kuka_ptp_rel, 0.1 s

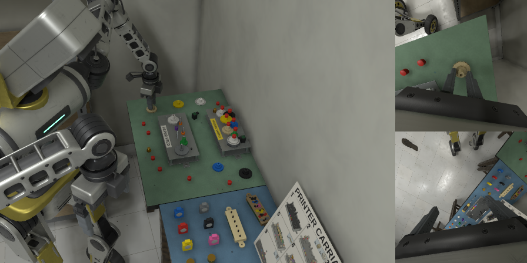R joints 133 37 -102 102 -54 97 -117, 379 -140 436, 0 0 -100, 0 100 0, 110. L joints 63 124 -127 103 96 -29 -18, 21 566 32, 0 0 -100, -21 98 0, 24. Torso joints 478. Base. Camera 733 -484 1129, -30 64 -70, 88 47 5

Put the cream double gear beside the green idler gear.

L: PTP_REL {A1 -0.03, A2 0.03, A3 0.06, A4 0.03, A5 0.02, A6 -0.05, A7 0.00}
L: GRIP(9.0)
